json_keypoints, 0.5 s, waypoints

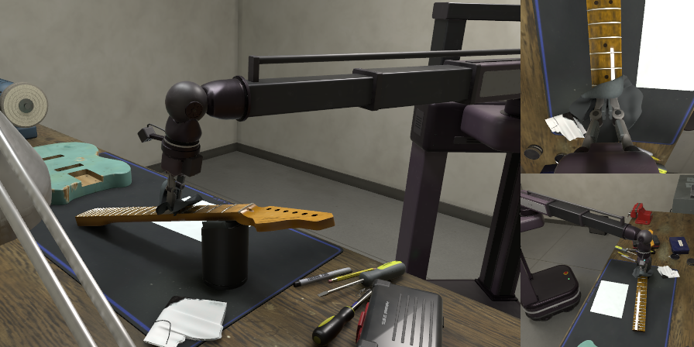R 476 -955 130, -12 -16 -98, -81 58 0, 2. Camera 1304 -842 484, -94 6 -34, 5 100 3
{"arm": {"points": [490.6, -935.5, 248.0, 485.2, -961.3, 130.4, 467.4, -948.5, 130.5]}}

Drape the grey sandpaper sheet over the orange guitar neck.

{"arm": {"points": [490.6, -935.5, 248.0, 489.3, -964.3, 130.5, 463.3, -945.6, 130.5]}}
